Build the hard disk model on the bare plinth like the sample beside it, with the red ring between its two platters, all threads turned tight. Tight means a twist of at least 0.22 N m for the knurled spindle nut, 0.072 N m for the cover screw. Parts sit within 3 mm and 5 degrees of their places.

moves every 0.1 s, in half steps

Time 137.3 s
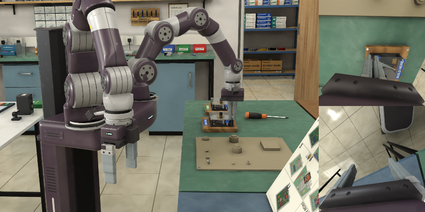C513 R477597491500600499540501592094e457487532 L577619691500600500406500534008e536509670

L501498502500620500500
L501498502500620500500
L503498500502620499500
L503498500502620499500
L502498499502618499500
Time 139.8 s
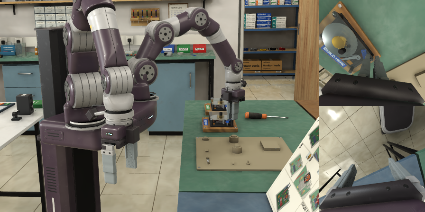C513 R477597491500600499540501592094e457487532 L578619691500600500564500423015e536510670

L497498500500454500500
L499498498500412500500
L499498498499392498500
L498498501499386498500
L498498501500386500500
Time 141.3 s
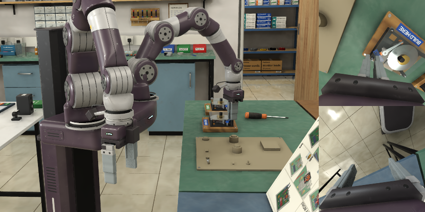C513 R477597491500600499540501592094e457487532 L578619691499600501460499592015e536510670

L497498500499388498500
L497498500500388500500
L498498501500388500500
L498498501499388498500
L498498501499386498500
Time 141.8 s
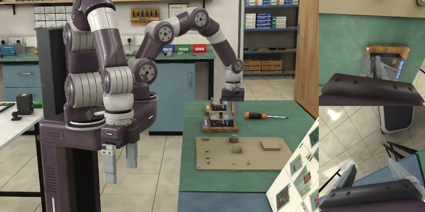C513 R477597491500600499540501592094e457487532 L578619691499600500401499511015e536510670

L497500500499388498500
L499500498500394500485
L499498498500432500500
hold
hold
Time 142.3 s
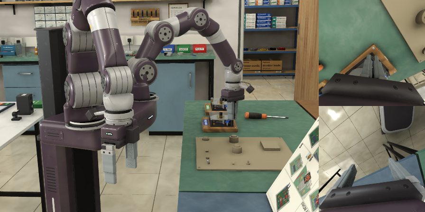C513 R477597491500600499540501592094e457487532 L577619691499600500418499443008e536510670

hold
hold
L500498500500546500500
L500498500500592500500
L500498500500612500500
L500498500500614500500
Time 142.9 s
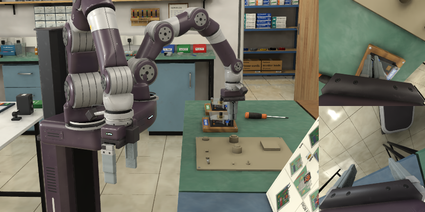C513 R477597491500600499540501592094e457487532 L577619691499600500400499492008e536510670

L500498500500616500500
L500498500500614500500
L500498500500612500500
L500498500502614499500
L500498500502614499500
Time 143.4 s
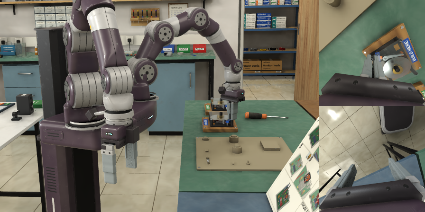C513 R477597491500600499540501592094e457487532 L577619691500600500444500583008e536510670

L502498499500614500500
L502498499500614500500
L502498499500612500500
L502498499502614499500
L502498499502614499500
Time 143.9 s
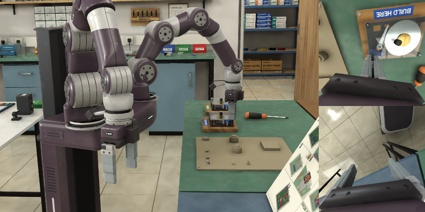C513 R477597491500600499540501592094e457487532 L577619691499600500535500594008e536510670

L500498500500614500500
L500498500500614500500
L500498500500612500500
L500498500502614499500
L498498501500614497500
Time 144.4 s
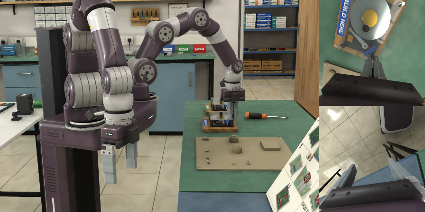C513 R477597491500600499540501592094e457487532 L577619691499600500600501506008e536510670

L501498502500614500500
L501498502500614500500
L501500502502606499500
L500500500500566497500
hold
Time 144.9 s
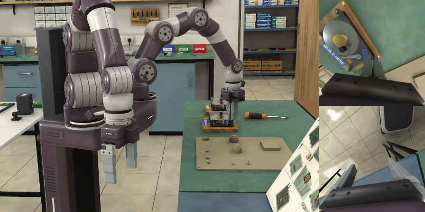C513 R477597491500600499540501592094e457487532 L577619691500600500566501425008e536510670

L500498500500504500500
hold
hold
L500498500500500500510
L500498500500500500507
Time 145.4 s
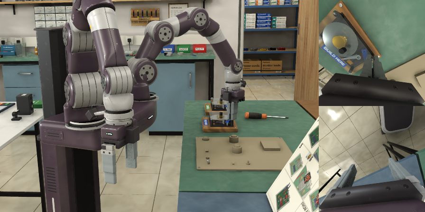C513 R477597491500600499540501592094e457487532 L577619691499600500565501424019e536510670

L499500498
hold
hold
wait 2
L497478500
L495460493499496498503
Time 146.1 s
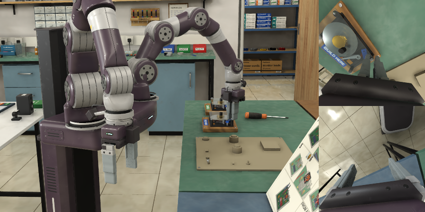C513 R477597491500600499540501592094e457487532 L577618691499600500565501424015e535509670

L487454468499480498500
L474462438500464500500
L466480414500458500500
L462496400498456501500
L459504392498454501500
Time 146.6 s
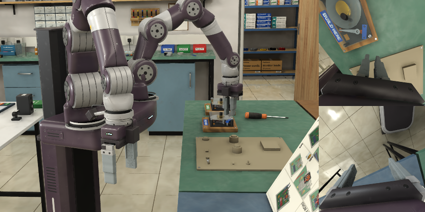C513 R477597491500600499540501592094e457487532 L571611674500600501584500446018e529500660

L458508391498454501500
L458508391498456501500
L459508392498456501500
L458508391497454500500
L458508391496454501500
